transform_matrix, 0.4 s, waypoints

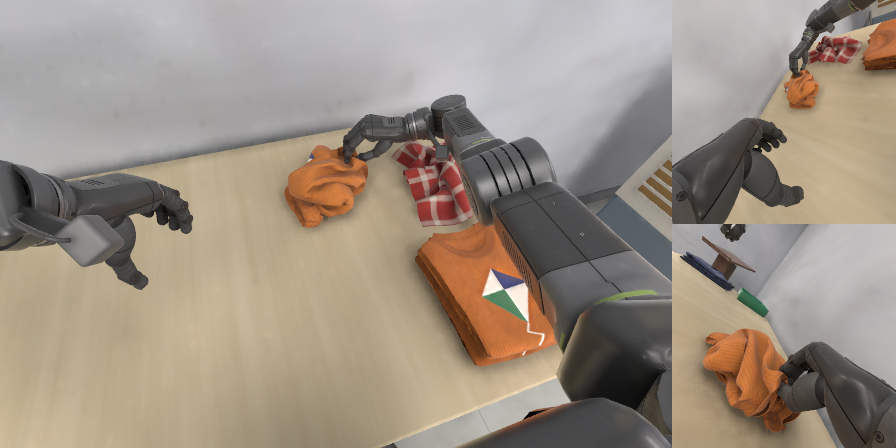R 638 -242 59, 17 52 -84, 26 80 54, 0, tips 18 45 121, 22 60 126, 4 55 124, -13 52 122, -27 54 110. L 370 110 221, 0 1 -100, -83 55 1, 69, tips 15 -5 124, 21 -89 125, 4 -89 125, -13 -89 121, -27 -88 110. Base. Head -17 49. Camera 93 -23 560, 59 -20 -78, -30 -96 2
right matrix: -0.951 0.259 0.171 0.638 0.311 0.798 0.516 -0.242 -0.003 0.544 -0.839 0.059; gripper: 0.000; thumb: 0.018 0.045 0.121; index: 0.022 0.060 0.126; middle: 0.004 0.055 0.124; ring: -0.013 0.052 0.122; little: -0.027 0.054 0.110
left matrix: -0.554 -0.833 -0.004 0.370 -0.833 0.554 0.006 0.110 -0.003 0.006 -1.000 0.221; gripper: 0.069; thumb: 0.015 -0.005 0.124; index: 0.021 -0.089 0.125; middle: 0.004 -0.089 0.125; ring: -0.013 -0.089 0.121; little: -0.027 -0.088 0.110
base: 0.000 0.000 0.000
head: -0.300 0.850

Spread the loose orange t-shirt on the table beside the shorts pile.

right matrix: -0.945 0.276 0.176 0.640 0.327 0.800 0.502 -0.243 -0.003 0.532 -0.847 0.062; gripper: 0.001; thumb: 0.019 0.066 0.110; index: 0.020 0.040 0.118; middle: 0.005 0.048 0.121
left matrix: -0.554 -0.833 -0.001 0.370 -0.833 0.554 -0.003 0.110 0.003 -0.001 -1.000 0.221; gripper: 0.068; index: 0.021 -0.088 0.125; middle: 0.004 -0.088 0.125; ring: -0.013 -0.090 0.121; little: -0.027 -0.091 0.109
base: -0.001 0.000 0.000
head: -0.298 0.850
